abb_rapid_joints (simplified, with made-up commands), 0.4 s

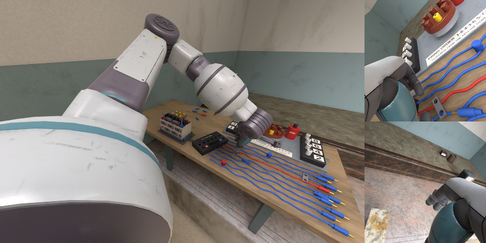R joints 115 39 -44 99 58 -106 42, 804 -216 359, 0 0 -100, 100 -1 0, 119, tips 21 -14 152, 30 130 154, 6 130 155. L joints -8 124 20 125 58 -75 104, 626 448 50, -14 21 -97, -76 -64 -3, 20, tips 24 -30 133, 25 -87 135, 9 -54 90. Torso joints 343. Base. Head 70 31. Camera 192 83 496, 29 80 -52, 94 -34 0
T_ROB_R: MoveAbsJ [114.6,39.5,-44.5,99.0,57.5,-105.5,41.5], v10, fine, tool0;
T_ROB_R: g_MoveTo 119.0;
T_ROB_R: Set_thumb [21.3,-13.6,151.9];
T_ROB_R: Set_index [29.9,129.6,153.6];
T_ROB_R: Set_middle [5.7,130.3,154.5];
T_ROB_L: MoveAbsJ [-7.8,124.0,19.8,125.0,57.6,-74.8,103.9], v10, fine, tool0;
T_ROB_L: g_MoveTo 20.3;
T_ROB_L: Set_thumb [24.1,-29.7,133.1];
T_ROB_L: Set_index [25.1,-86.9,135.1];
T_ROB_L: Set_middle [8.8,-54.0,89.6];
Set_torso [343.4];
Set_base [0.0,0.0,0.0];
Set_head [70.0,31.2];

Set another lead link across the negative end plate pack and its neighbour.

T_ROB_L: MoveAbsJ [3.1,114.6,13.6,128.2,51.0,-63.6,84.6], v150, fine, tool0;
T_ROB_L: g_MoveTo 17.1;
T_ROB_L: Set_thumb [24.2,-31.5,132.8];
T_ROB_L: Set_index [25.5,-83.3,134.9];
T_ROB_L: Set_middle [8.8,-54.2,91.9];
Set_base [0.1,0.1,0.0];
